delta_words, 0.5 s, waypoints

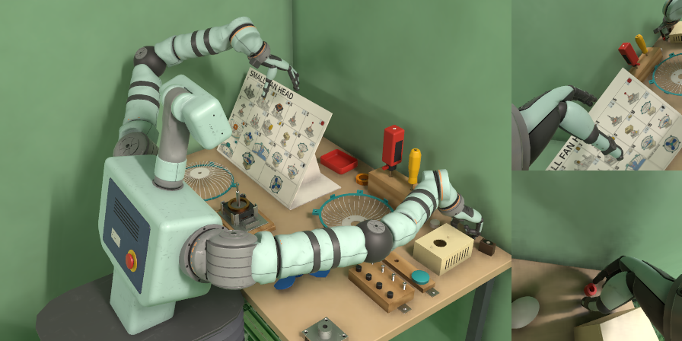R 499 992 1202, 1 99 10, 99 0 -13, 18, tips 13 18 104, 13 61 105, 5 36 63. L 35 694 1499, 0 100 0, -92 0 -39, 81, tips 13 10 103, 18 -89 104, 3 -90 105. Base. Camera 1006, -3 54 84, 100 5 0

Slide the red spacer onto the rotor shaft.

R right 0 close 13t500508500i500491500m500500500 L right 0 B500500500
